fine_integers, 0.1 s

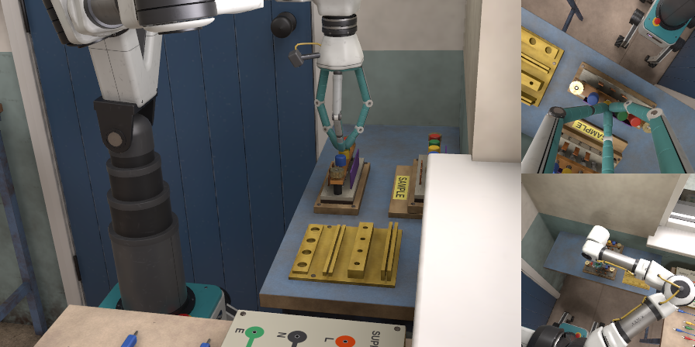R 492 -132 101, 0 0 -100, 0 100 0, 1, tips 0 -7 200, 6 4 201, -6 3 200. Base. Camera 668 -1287 569, -25 88 -41, 97 25 -7
49220,-13207,10116,-37,31403,-41,132,0,-676,20037,611,421,20136,-619,327,20003,0,0,0

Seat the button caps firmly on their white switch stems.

49149,-11904,11310,-40,31402,-40,218,0,-621,20030,475,392,20195,-976,242,20079,20,3,0
